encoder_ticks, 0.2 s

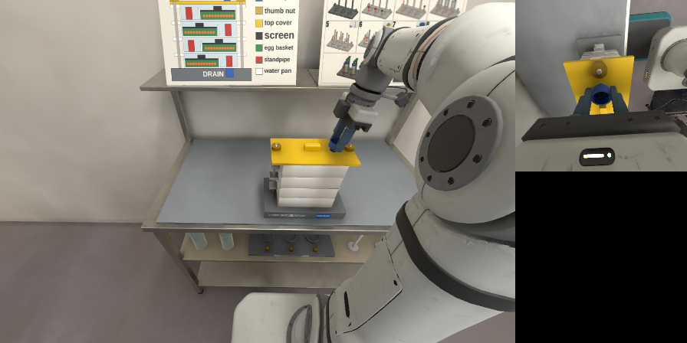R joints 14 -1 99 10 84 74, 452 -58 269, 0 17 -98, -100 -1 0, 34. Torso joints 386. Base. Head 1 43. Camera 6 152 572, 73 2 -68, 2 -100 0
2205,2040,3177,2159,3003,2893,34,386,0,0,2048,2064,2538

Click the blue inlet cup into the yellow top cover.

2207,2041,3176,2158,3005,2891,0,386,0,0,2048,2064,2538
